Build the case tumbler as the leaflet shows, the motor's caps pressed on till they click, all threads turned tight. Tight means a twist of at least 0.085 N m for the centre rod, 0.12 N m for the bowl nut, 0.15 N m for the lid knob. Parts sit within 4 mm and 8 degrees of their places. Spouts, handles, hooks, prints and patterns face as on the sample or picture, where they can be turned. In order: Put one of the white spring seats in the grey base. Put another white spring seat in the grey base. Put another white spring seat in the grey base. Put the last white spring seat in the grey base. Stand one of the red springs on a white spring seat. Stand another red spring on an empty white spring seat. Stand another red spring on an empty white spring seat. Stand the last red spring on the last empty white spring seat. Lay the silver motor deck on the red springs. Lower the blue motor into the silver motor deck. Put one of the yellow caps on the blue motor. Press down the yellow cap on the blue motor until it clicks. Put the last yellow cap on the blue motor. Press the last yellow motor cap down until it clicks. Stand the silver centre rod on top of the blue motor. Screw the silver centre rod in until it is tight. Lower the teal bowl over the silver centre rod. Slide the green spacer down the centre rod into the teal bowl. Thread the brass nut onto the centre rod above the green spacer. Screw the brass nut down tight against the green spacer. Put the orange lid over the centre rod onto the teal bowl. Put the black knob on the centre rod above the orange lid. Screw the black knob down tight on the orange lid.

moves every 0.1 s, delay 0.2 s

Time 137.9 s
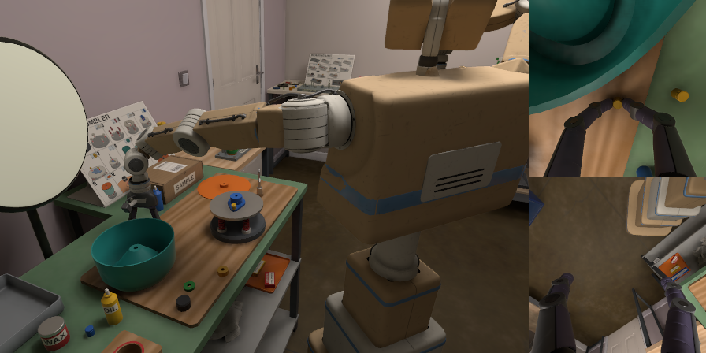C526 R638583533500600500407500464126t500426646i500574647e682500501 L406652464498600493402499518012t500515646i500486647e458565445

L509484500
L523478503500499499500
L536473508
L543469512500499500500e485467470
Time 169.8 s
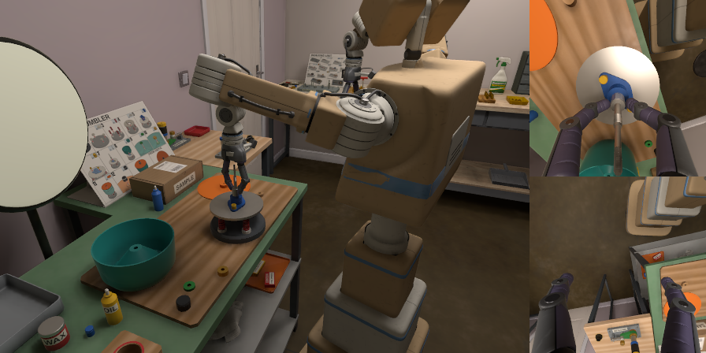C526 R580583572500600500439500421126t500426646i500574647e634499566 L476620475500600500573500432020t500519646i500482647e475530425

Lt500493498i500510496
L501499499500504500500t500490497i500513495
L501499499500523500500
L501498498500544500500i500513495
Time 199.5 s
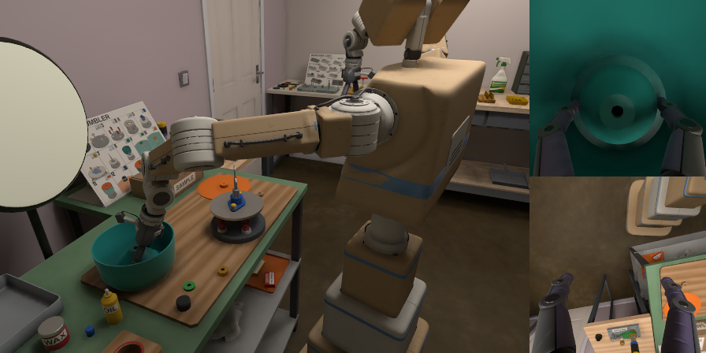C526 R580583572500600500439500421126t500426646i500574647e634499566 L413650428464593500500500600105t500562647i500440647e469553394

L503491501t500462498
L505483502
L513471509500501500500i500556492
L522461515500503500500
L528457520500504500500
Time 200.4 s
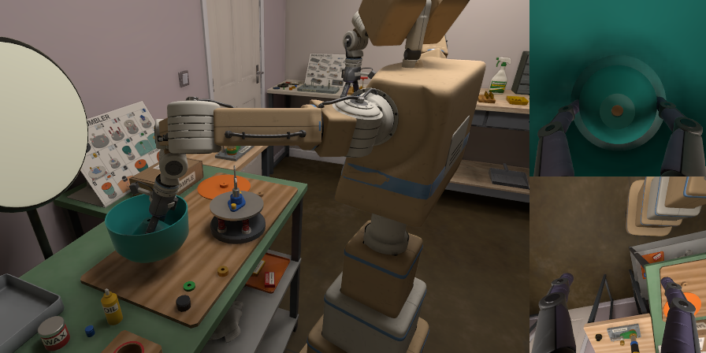C526 R580583572500600500438500421126t500426646i500574647e634499566 L426629437464593503505499600105t500561647i500440647e470541390

L530459522500503499500e504471516
L531459522500503500500e507465518
L531459521500504500500e510463520
L531460522500504499500e514460521
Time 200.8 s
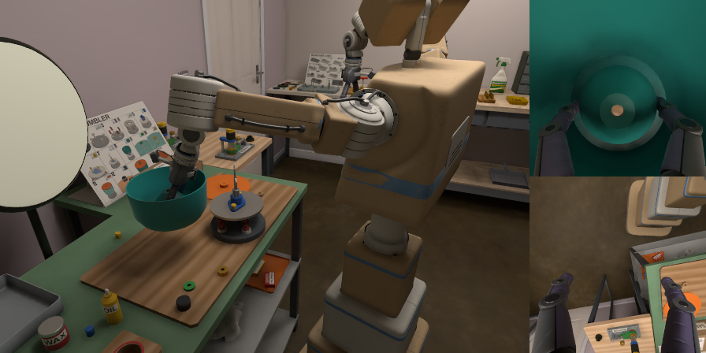C526 R580583572500600500438500421126t500426646i500574647e634499566 L439612447464593505511499599105t500561647i500440647e472528395

L532461523500504499500e518458523
L535467524499504500500e518466526
L539473527500504500500e519471528
L542483530500505499500e519476531
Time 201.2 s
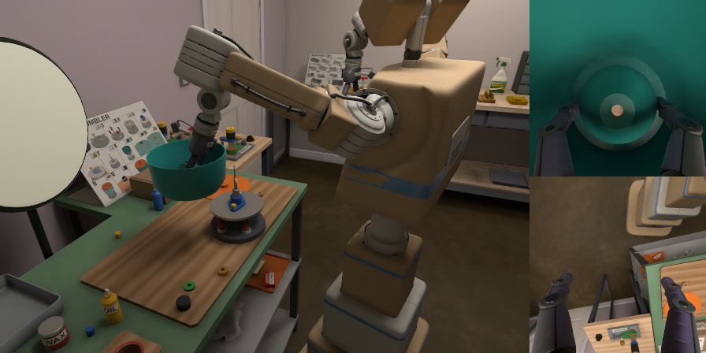C526 R580583572500600500439500421126t500426646i500574647e634499566 L451597456464593506517500599105t500561647i500440647e479512403

L541491529500505499500e516484532
L536496525500504500500e512492529
L530497520500504500500e510495525
L521498514500503499500e507497517
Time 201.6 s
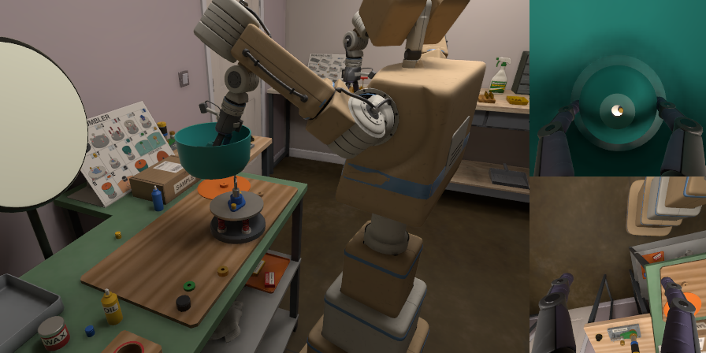C526 R580583572500600500439500421126t500426646i500574647e634500566 L469591469465593508523500597105t500561647i500440647e486504416

L513498508e504499511
L506498503e502500505
L502498499501501500500
hold
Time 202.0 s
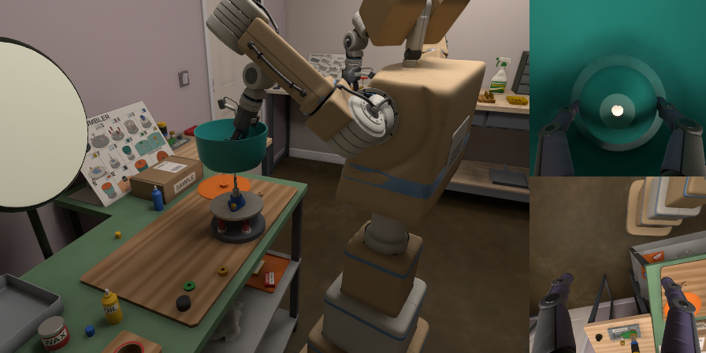C526 R580583572500600500439500421126t500426646i500574647e634499566 L477591475466593509526500596105t500561647i500440647e488503422

hold
hold
hold
L500498498
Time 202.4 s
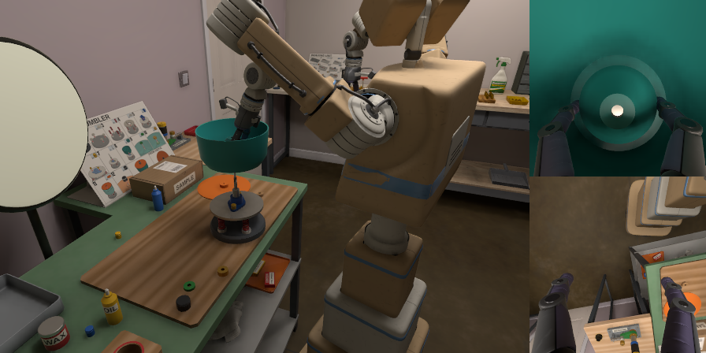C526 R580583572500600500439500421126t500426646i500574647e634500566 L477591475466593510527500596105t500561647i500440647e488503421

hold
L500498498
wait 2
L501503498
L502507497500500501500
L502508498
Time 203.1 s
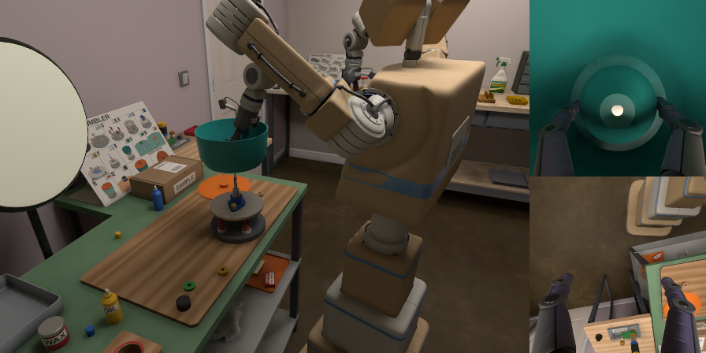C526 R580583572500600500439500421126t500426646i500574647e634500566 L476591475466593510527499596105t500561647i500440647e488503421

L501508499
L501512498
L501516498
L501517498
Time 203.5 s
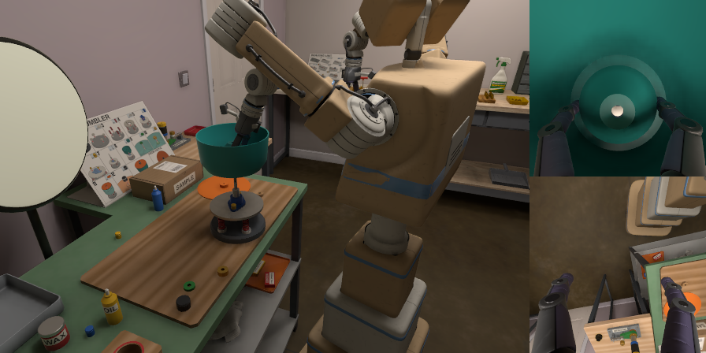C526 R580583572500600500439500421126t500426646i500574647e634500566 L477596475465593510527500596105t500561647i500440647e486506423

L501518498
L501519499
L501519499
L501518498
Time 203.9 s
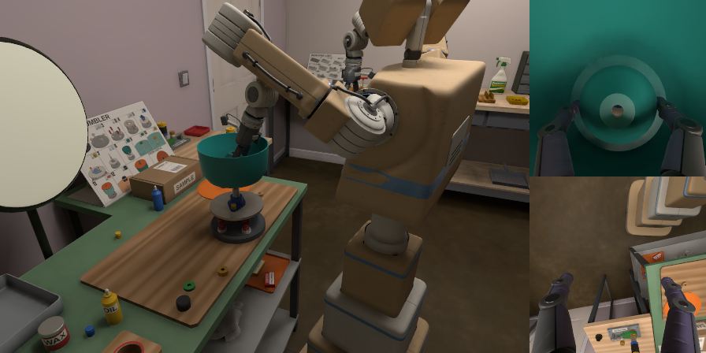C526 R580583572500600500439500421126t500426646i500574647e634500566 L477605475465593510527500596105t500561647i500440647e484512427

L501518498
L500514499
L500510499
Le501502503
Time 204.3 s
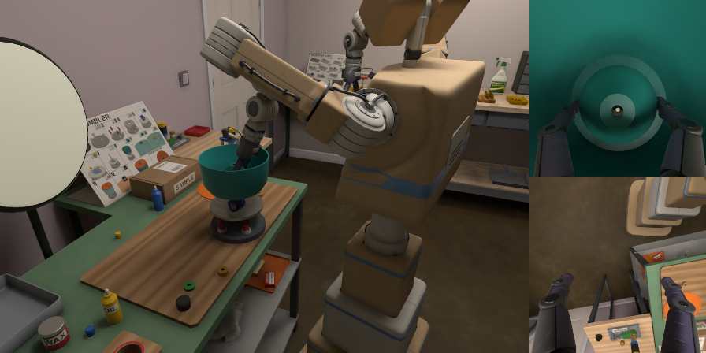C526 R580583572500600500439500421126t500426646i500574647e634500566 L477614475465593510527500596105t500561647i500440647e482517430

L502499498
hold
hold
L500500499
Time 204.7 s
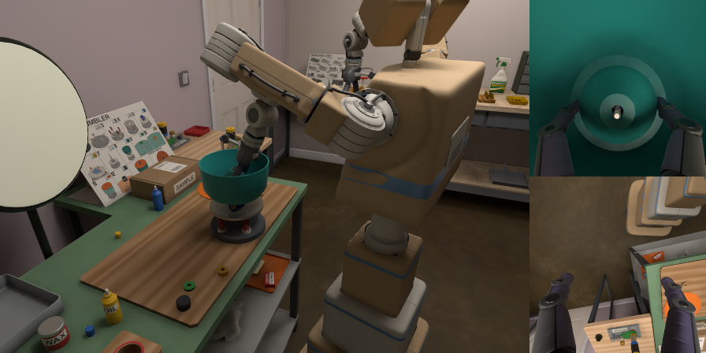C526 R580583572500600500439500421126t500426646i500574647e635500566 L477616475465593510527500596105t500561647i500440647e482518430

L500503499
L500506499
L500508498
L501510498
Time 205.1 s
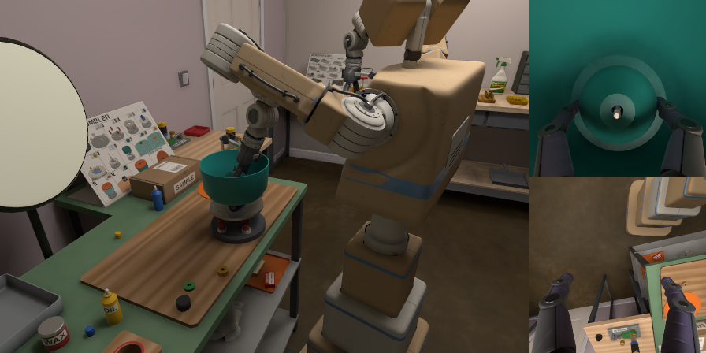C526 R580583572500600500439500421126t500426646i500574647e634500566 L477617475465593510527500596105t500561647i500440647e482519431

L501512498
L501513499
L501512499
L501509499
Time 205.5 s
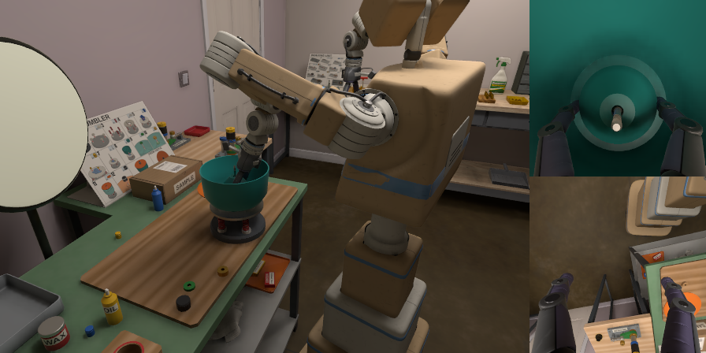C526 R580583572500600500439500421126t500426646i500574647e634500566 L476623475465593510527500596105t500561647i500440647e481524433

L501505498
hold
hold
hold
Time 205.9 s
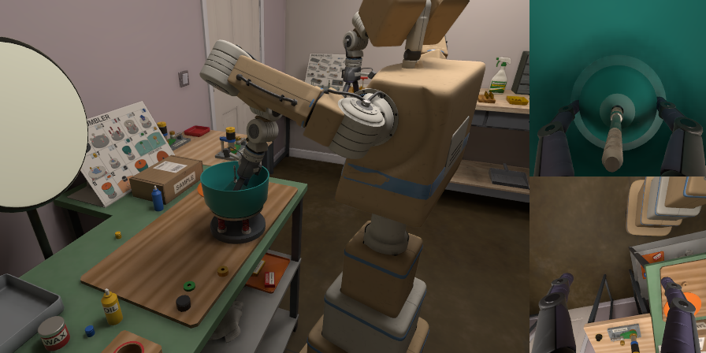C526 R580583572500600500439500421126t500426646i500574647e635500566 L476627475465593510527500596105t500561647i500440647e480526434

L500499499t500469500i500551494
Lt500474501i500541499
Lt500489503i500522503
Lt500500503i500501503
Lt500509500i500492500
Lt500511499i500487499
Lt500509498i500489498
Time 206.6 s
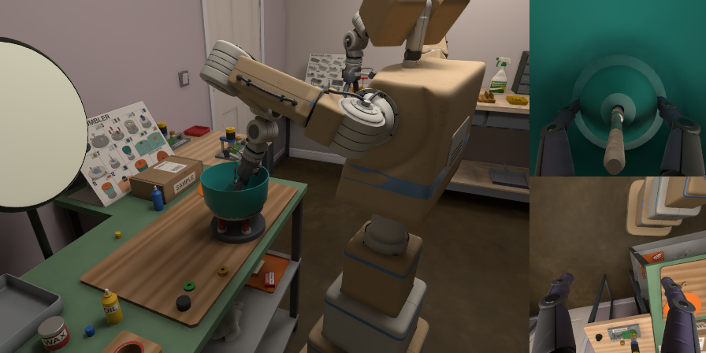C526 R580583572500600500439500421126t500426646i500574647e634500566 L476627475465593510527500596111t500565648i500437649e480526434

hold
hold
L501491498
L501484498
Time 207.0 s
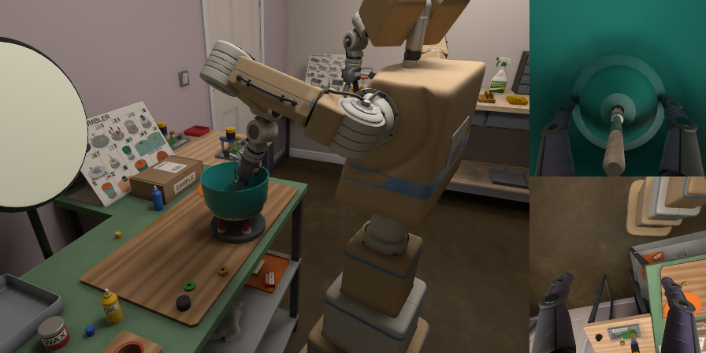C526 R580583572500600500439500421126t500426646i500574647e634500566 L476627475465593510527500596126t500574646i500427647e480526434

L501478499
L500474499
L500472499e505481492
L500473498e506480492
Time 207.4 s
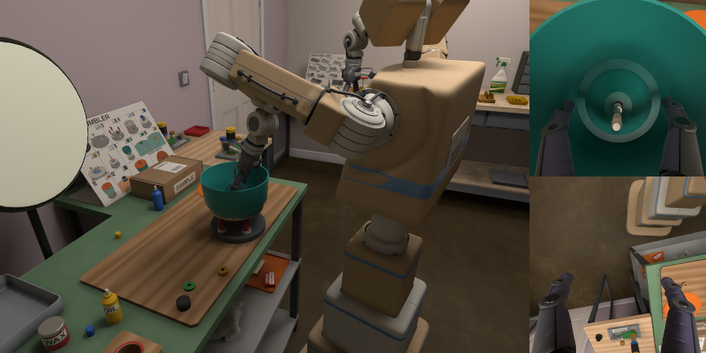C526 R580583572500600500439500421126t500426646i500574647e634500566 L477619475465593510527500596126t500574646i500427647e481520431

L500473499
L500472499t500495500i500505500
L500471497500499500500t500488500i500511500
L499471494500498499500i500511500
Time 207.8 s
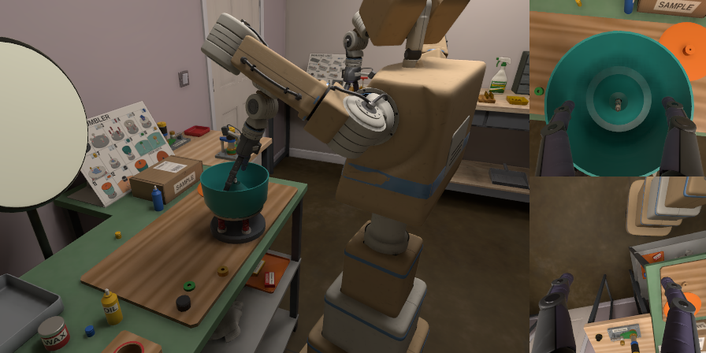C526 R580583572500600500439500421126t500426646i500574647e634499566 L476607475465593510527500596126t500573646i500428647e484512427

L496473489499495498500t500490499i500510499
L494475484499492498500t500493499i500510499
L493481482499491497500t500494500i500510500
L492487481499491497500t500495500i500512500
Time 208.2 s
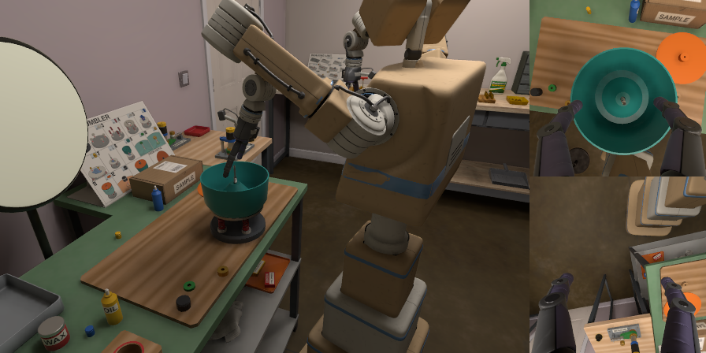C526 R580583572500600500439500421126t500426646i500574647e634499566 L475596471466594507520500598101t500559646i500442647e485506420

L492492480500490497500t500494500i500512499
L492495481500490497500t500493500i500511495
L493498481499491497500t500492500i500512489
L493500481499491497500t500492499i500513485
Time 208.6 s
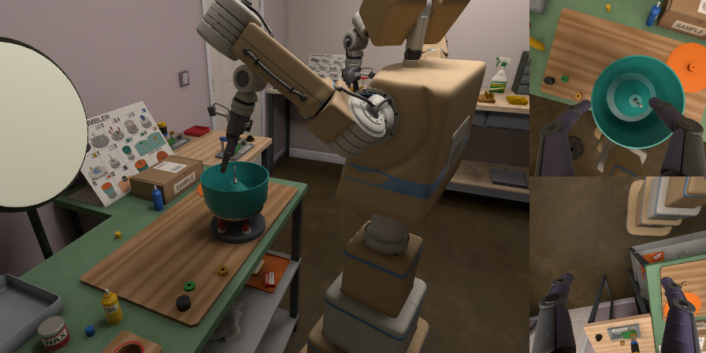C526 R580583572500600500439500421126t500426646i500574647e634499566 L471592463470595502506499600079t500552646i500456645e484505412

L493501481500491497500t500492496i500512488e497502488
L493502480500491497500t500492493i500505494
L493503481500491498500t500492490i500503498
L492504481500490498500t500488488i500503500
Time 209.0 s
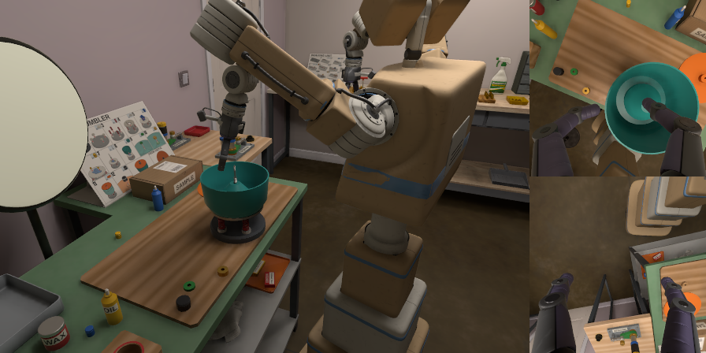C526 R580583572500600500439500421126t500426646i500574647e634499566 L468593455475597498493500600055t500542642i500470631e483506406

L492505481500490497500t500490491
L493506481501491497500t500492497i500503499
L493506481501491497500t500496503i500513495
L493506481501491497500t500504502i500500499
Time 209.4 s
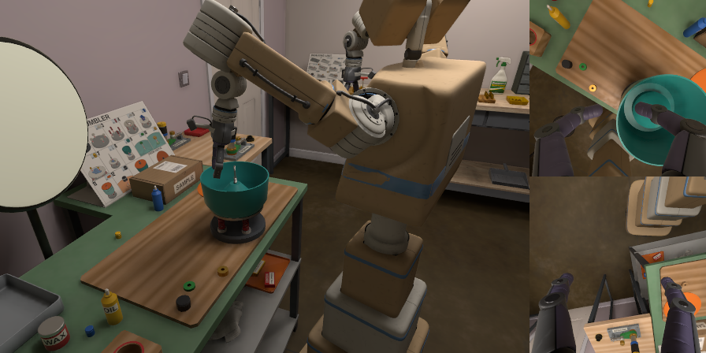C526 R580583572500600500439500421126t500426646i500574647e634499566 L465595447480598496478500598040t500529631i500473631e480509400

L493507480501491497500t500502498i500498501
L493508480501491498500t500497495i500497501
L493511481501491498500t500488493i500510496
L494516482501491498500t500499499i500501500
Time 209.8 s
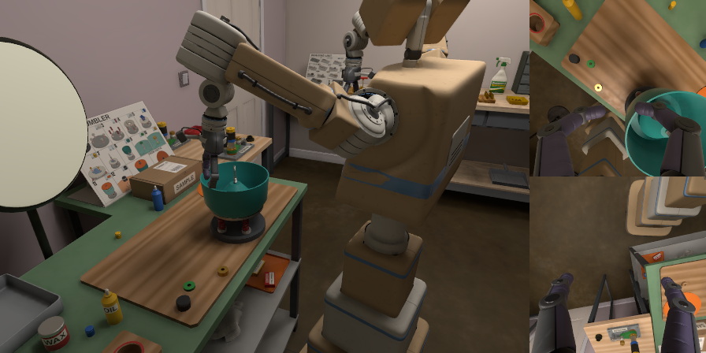C526 R580583572500600500439500421126t500426646i500574647e634499566 L461599439485599495465499594038t500530631i500475630e479513392

L494524482501491497500t500502501i500496502
L493530482501491497500i500492503e494518491
L493533481501491498500e494520491
L493535481501490498500e494522489
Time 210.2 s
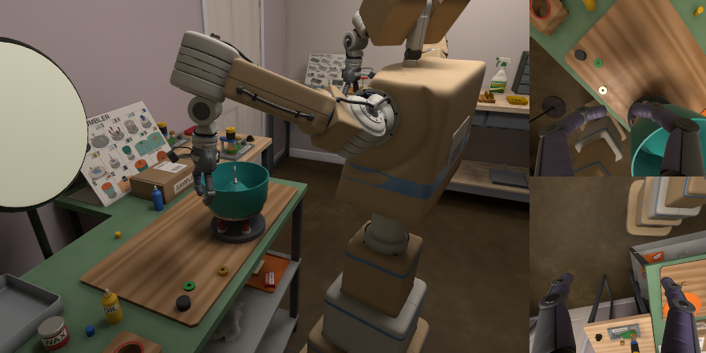C526 R580583572500600500438500421126t500426646i500574647e634500566 L458610431490599494453500588036t500527630i500475630e476520387

L493535481502490498500e494528488
L493535481502491498500e495530487
L493534481502491498500e497530486
L494534481502491498500e499529485
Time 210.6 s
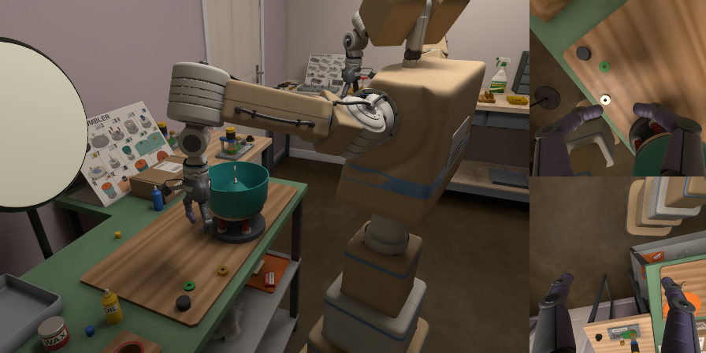C526 R580583572500600500439500421126t500426646i500574647e634500566 L455625423494600495440500580038t500528630i500473631e474532381

L494533482502491499500e500529487
L493534481502491499500e501528487
L494531483503492499500e502522491
Re497499500 L495527485502492499500e502520493
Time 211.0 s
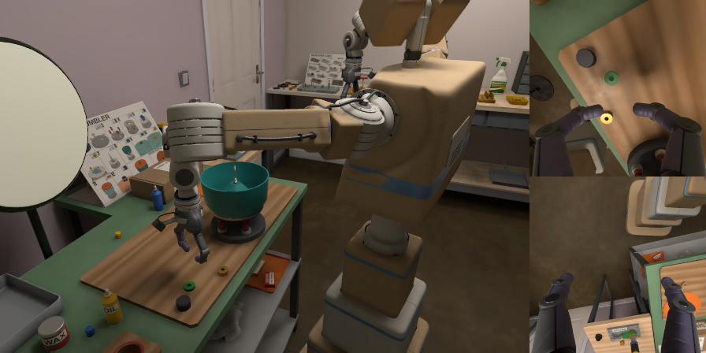C526 R580583572500600500439500421126t500426646i500574647e634500566 L451641415498600498430501571038t500528630i500473631e474545375

L497519489501494499500
L499511493501497500500
L500504497
hold
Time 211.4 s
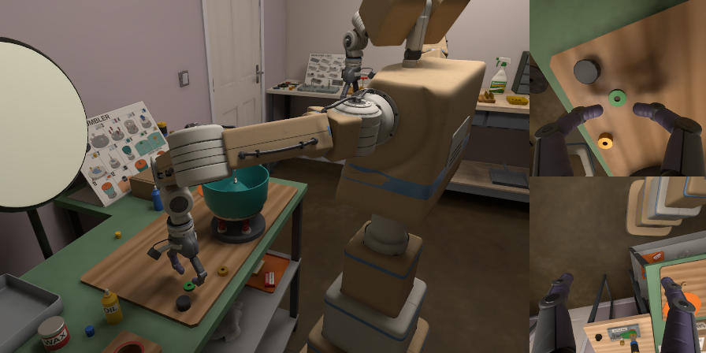C526 R580583572500600500439500421126t500426646i500574647e634499566 L449651410500600500424500565038t500528630i500473631e475551373

hold
L501498500
hold
hold
L502498501
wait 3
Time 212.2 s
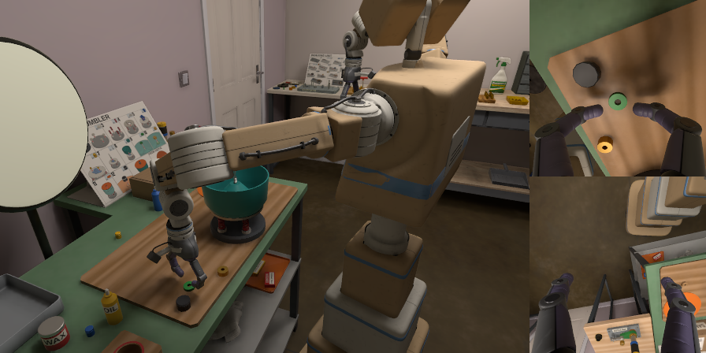C526 R580583572500600500439500421126t500426646i500574647e634499566 L449651410500600500424500565038t500528630i500473631e475551373

L501503500
L501507500500499500500
L501510500
L502510500
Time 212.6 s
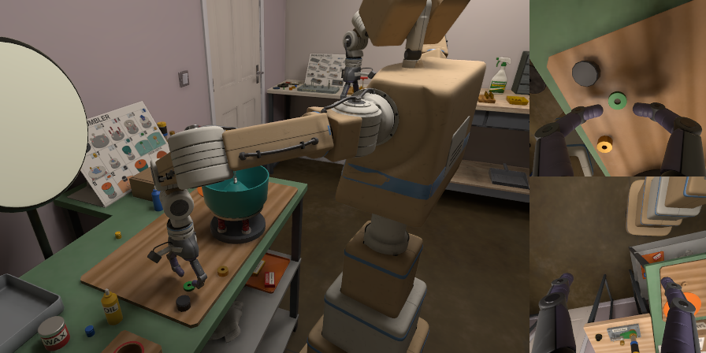C526 R580583572500600500439500421126t500426646i500574647e634499566 L449652410500600500424500565038t500528630i500473631e474552374

L502507500
L501505500t500492500i500505500
L501502500
Lt500494500i500505500
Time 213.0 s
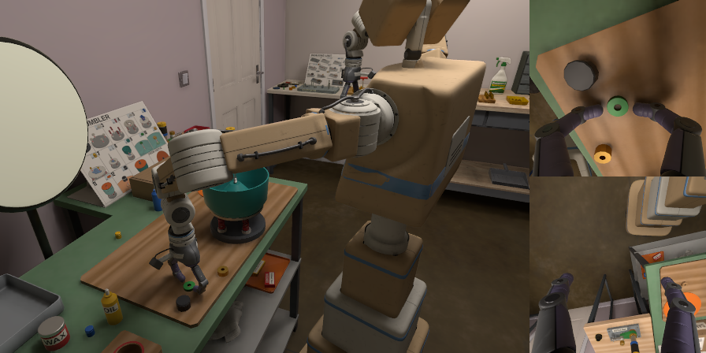C526 R580583572500600500439500421126t500426646i500574647e634499566 L450657410500600500423500564038t500528630i500473631e474554375

L501499499500501500500i500505500
L501499499i500505500
Lt500503500i500501500
Lt500501499i500503499
